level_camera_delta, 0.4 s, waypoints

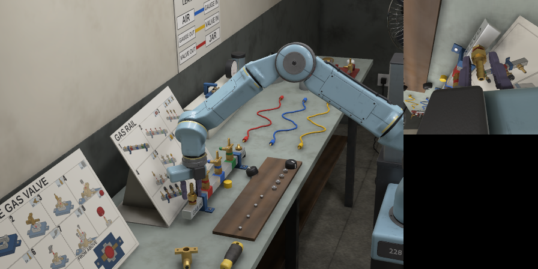R -56 847 1569, 1 100 0, -94 1 -33, 30. Base. Camera 925, -2 39 92, 100 5 0

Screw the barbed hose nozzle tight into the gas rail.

R499501499500500500470 B500500500
